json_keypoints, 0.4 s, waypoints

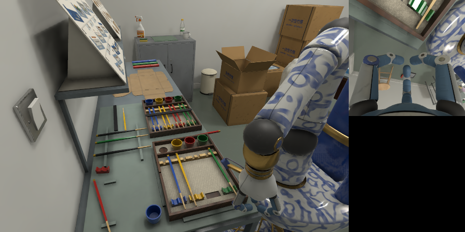R 317 152 71, -15 4 -99, -99 -1 15, 15, tips 0 -15 133, 13 8 132, -13 7 133. Base. Camera 608 395 569, -21 -81 -54, -97 25 0
{"arm": {"points": [335.2, 147.0, 189.6, 334.1, 152.3, 68.4, 299.9, 151.9, 73.7], "thumb": [0.0, -15.3, 132.8], "index": [13.2, 8.1, 132.3], "middle": [-13.1, 7.5, 132.6]}, "base": [0.0, 0.0, 0.000]}

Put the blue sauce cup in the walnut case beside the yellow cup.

{"arm": {"points": [349.2, 136.5, 196.6, 360.9, 139.3, 73.8, 304.0, 140.2, 81.9], "thumb": [0.0, -29.2, 133.3], "index": [25.5, 14.7, 132.4], "middle": [-25.5, 14.7, 132.7]}, "base": [0.0, 0.1, 0.000]}
